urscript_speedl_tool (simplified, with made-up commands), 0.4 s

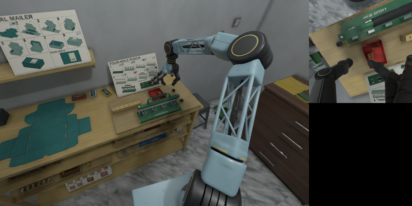R 109 647 847, -2 100 1, -100 -2 1, 42, tips 0 -34 176, 30 125 157, 0 32 178, -30 123 159. Camera 1635, 0 71 70, 100 0 0

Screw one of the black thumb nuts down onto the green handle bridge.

speedl(in_tool([-0.110, -0.069, 0.056, 0.02, 0.01, -1.26]), a=5)
rq_move(184)
set_thumb([0.000, 0.000, 0.000])
set_index([0.000, 0.000, 0.000])
set_middle([0.000, 0.000, 0.000])
set_ring([0.000, 0.000, 0.000])
